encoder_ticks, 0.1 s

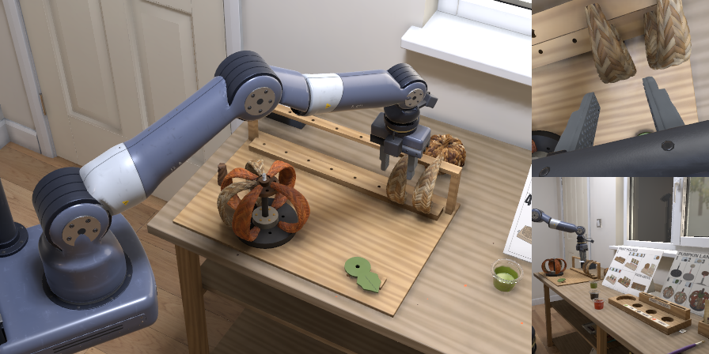R joints -1 71 33 3 73 -35, 728 16 894, 6 4 -100, 57 -82 0, 47. Torso joints 521. Base. Camera -55 -1100 2115, 29 67 -68, 91 -41 -2
2042,2852,2422,2077,2877,1648,47,521,0,0,2048

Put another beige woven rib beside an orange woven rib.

2041,2881,2426,2077,2843,1648,47,521,0,0,2048
